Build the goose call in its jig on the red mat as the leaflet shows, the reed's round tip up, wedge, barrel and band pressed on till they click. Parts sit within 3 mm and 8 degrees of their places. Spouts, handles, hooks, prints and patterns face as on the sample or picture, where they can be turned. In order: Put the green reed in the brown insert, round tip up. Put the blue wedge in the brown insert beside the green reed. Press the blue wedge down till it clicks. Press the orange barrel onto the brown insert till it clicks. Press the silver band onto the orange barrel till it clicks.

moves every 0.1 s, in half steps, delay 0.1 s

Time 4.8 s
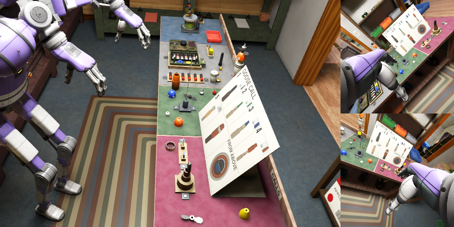C542 R448630423500600500597500474096t515488623i521606624m504606625r487607622e384609371 L475635499500600500403500526096t515512623i521394624m504394625r487393622e446611577

hold
B504498496
B514492487
B527485474
B538478464
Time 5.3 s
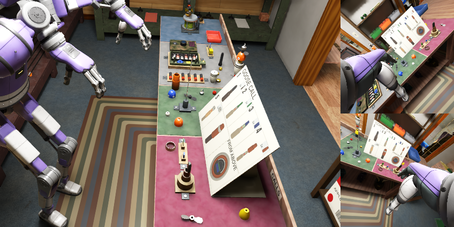C542 R449629416500600500596500470096t515488623i521606624m504606625r487607622e384609366 L479634491500600499404501529096t515512623i521394624m504394625r487393622e454611569

B546474456
B550471452
B549471453
B544474457
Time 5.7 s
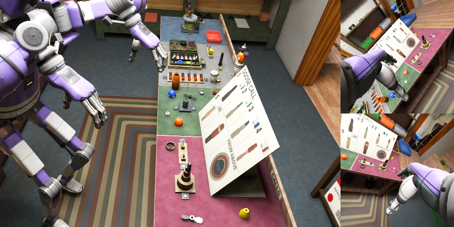C542 R455630385500600500591500458096t515488623i521606624m504606625r487607622e382609345 L494635455500600500409500542096t515512623i521394624m504394625r487393622e480611537

B536479464
B525486475
B511494489
hold
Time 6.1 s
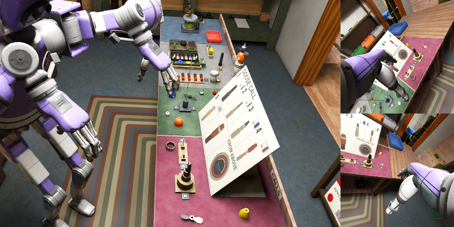C542 R456630367500600501587501451096t515488623i521606624m504606625r487607622e380609334 L501635433500600500413499549096t515512623i521394624m504394625r487393622e492611517

hold
hold
hold
hold
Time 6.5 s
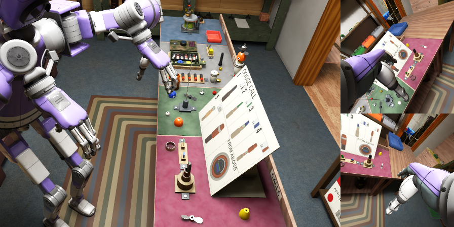C542 R455630369500600500587500451096t515488623i521606624m504606625r487607622e380609334 L500635435500600500413500549096t515512623i521394624m504394625r487393622e492611518

hold
hold
hold
Li499500500m500513500r500505501
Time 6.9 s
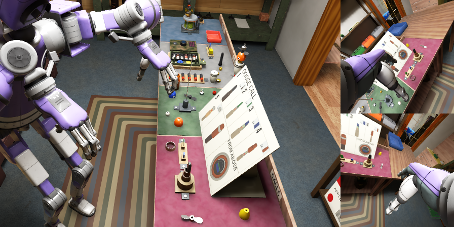C542 R455630369500600500587500451096t515488623i521606624m504606625r487607622e380609334 L500635435500600500413500549096t515512623i521394624m504394625r487393622e492611518

Li497500500m500539491r500528499
Li495500500m501556468r501560478
Li495500500m502546454r502559452
Lm502523460r504534447
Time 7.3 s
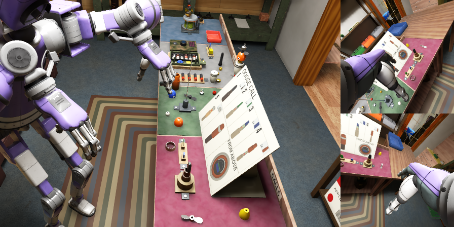C542 R455630369500600500587500451096t515488623i521606624m504606625r487607622e380609334 L500635435500600500413500549074t515512623i516395624m505450596r488452600e492611518

Lm501506479r502508470
Lr500501491
Lr500500496
Lt500499500i500504501
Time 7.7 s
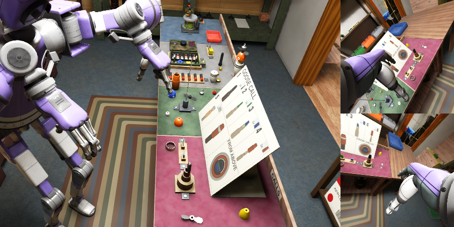C542 R455630369500600500587500451096t515488623i521606624m504606625r487607622e380609334 L500635435500600500413500549072t515512623i515395624m506456575r490461569e492611518

L508512499500494500500t500494502i500512502
L522530496500486498500t500488501i500517501
L537550492499476496500t500485501i500514501
L547564488499470496500i500511500
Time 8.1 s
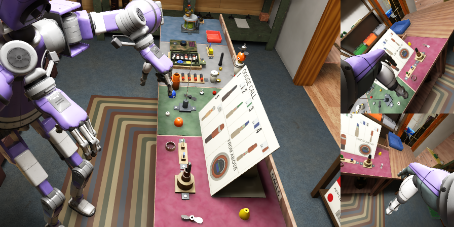C542 R455630369500600500587500451096t515488623i521606624m504606625r487607622e380609334 L504640434501600500408501540052t515501625i515411625m506456575r490460566e493614516

L553574487499466496500t500490500i500512500
L553574489497464496500t500488500i500511500
L553574489497464494500t500488500i500512500e507530468
L553574489499464494500t500490500i500512500e507528466
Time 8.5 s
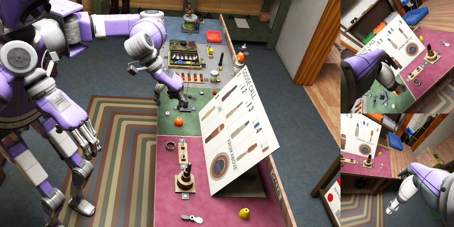C542 R455630369500600500587500451096t515488623i521606624m504606625r487607622e380609334 L516657432504600499401504515031t515487625i515425626m506457575r490460566e494621511

L553580487499464494500t500491500i500513500e506534463
L551586488499466494500t500491500i500506500e504538463
L535580492499476496500t500490500i500505500
L518564497500488498500t500495499i500503499
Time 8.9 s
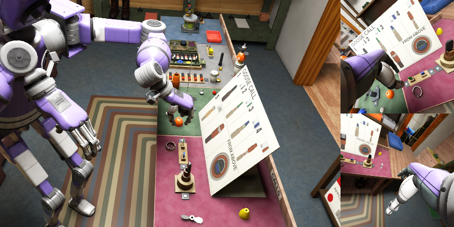C542 R455630368500600500587500451096t515488623i521606624m504606625r487607622e380609334 L526674429507600500401507491015t515476625i515435626m506457575r490460566e495629503

L508540499t501489497i502514496m500500498r500499499
Lt500497500i500501500m500500499r500499500
Lt499498501
L498500500t499500501m500500501r500500501
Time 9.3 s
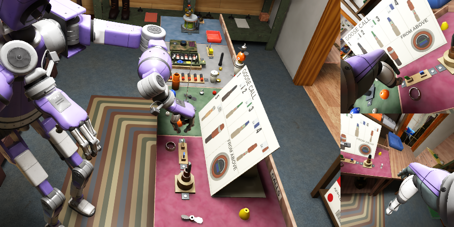C542 R455630369500600500587500451096t515488623i521606624m504606625r487607622e380609334 L527679429507600500401507489006t515470624i516440625m506456574r490459566e495631502

hold
L501508496500498500500
L507518491
L508528488
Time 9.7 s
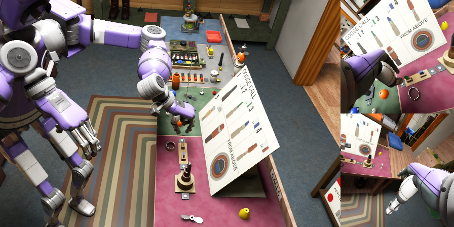C542 R455630369500600500587500451096t515488623i521606624m504606625r487607622e380609334 L528681428507600500401507488007t515469624i516438626m506456574r490459566e495633501

L507530491
L503526495
L502520498
L500512500
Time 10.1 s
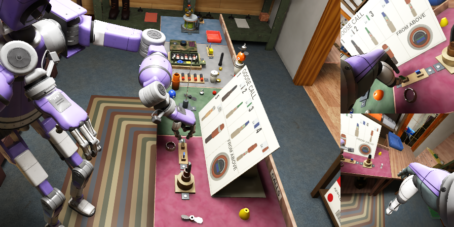C542 R455630369500600500587500451096t515488623i521606624m504606625r487607622e380609334 L529686427507600500401507488007t515469624i516438626m506456574r490459566e495635500

L500506500
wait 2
Li500501500
Lt500495500i500505500
hold
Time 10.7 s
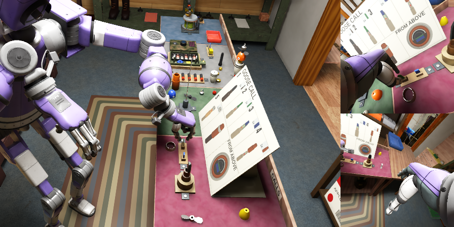C542 R455630369500600500587500451096t515488623i521606624m504606625r487607622e380609334 L529688427507600500401507488006t515469624i516438626m506456574r490459566e494636500

Li501506500
Lt500496500i501506500
Lt500496500i501506500
Lt500496500
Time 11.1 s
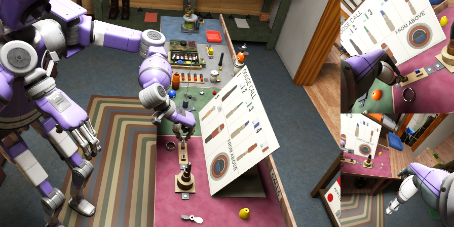C542 R455630369500600500587500451096t515488623i521606624m504606625r487607622e380609334 L529688427507600500401507489000t515463624i516446626m506456574r490459566e495636500

Lt500496500
Lt500499499i500504499
Lt500495498i501508497m500500498r500500498
Lm500500497r500500497
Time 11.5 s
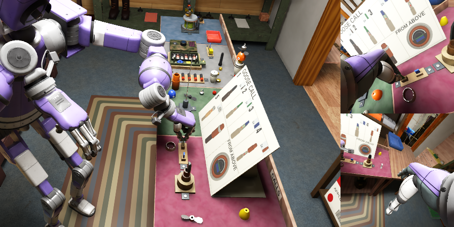C542 R455630369500600500587500451096t515488623i521606624m504606625r487607622e380609334 L529688427507600500401507488000t515461625i517447626m506456574r490459566e495636500

L500496500t501494498i501506498m500500497
L500488500m500500497r500500497
L500472498m500500497r500500497e502480500
L499454494500502498500m500500497
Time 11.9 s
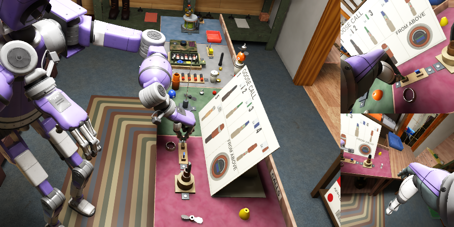C542 R455630369500600500587500451096t515488623i521606624m504606625r487607622e380609334 L529686427507600500401507488000t515461624i517449625m506456570r490459562e495634500

L493450471505502493500m500500497r500499498
L486458441510502486500
L483460420513502480500
L480464414514502477500e491478398
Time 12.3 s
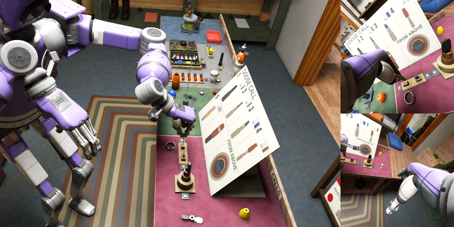C542 R455630369500600500587500451096t515488623i521606624m504606625r487607622e380609334 L527676419515599504402515490000t515461624i517449625m506456567r490458560e495630487

L480466416515504479500e483478399
L480468416515504479500e475480401
L482474414513504480500e467482400
L488480415511502480500
